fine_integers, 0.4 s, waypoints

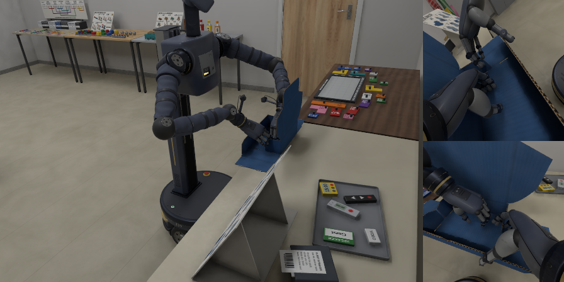R 430 -74 806, -8 57 -82, 100 2 -9, 87, tips 16 -9 124, 22 94 126, 11 93 125, -18 101 120, -28 91 108. L 479 12 758, 1 0 -100, -11 99 0, 40, tips 15 -20 124, 21 -74 125, 4 -74 125, -12 -75 121, -28 -77 110. Base. Camera 987 -1339 1543, -48 73 -48, 85 52 -6
42986,-7435,80628,-18507,-18287,-4933,8734,1558,-893,12406,2238,9397,12567,1105,9284,12519,-1822,10123,12012,-2769,9140,10839,47871,1201,75762,-1658,31279,-65,3977,1542,-1951,12448,2054,-7430,12528,389,-7426,12530,-1247,-7494,12124,-2786,-7666,10953,0,0,0

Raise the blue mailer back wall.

42443,-7504,79215,-18387,-17789,-4457,8628,1492,-684,12466,2133,9377,12543,361,9541,12496,-1244,9005,12156,-2765,9187,10823,47757,1270,74328,-1669,31369,-275,3660,1646,-2249,12448,2050,-7425,12531,387,-7439,12536,-1247,-7477,12121,-2780,-7651,10953,-7,3,0
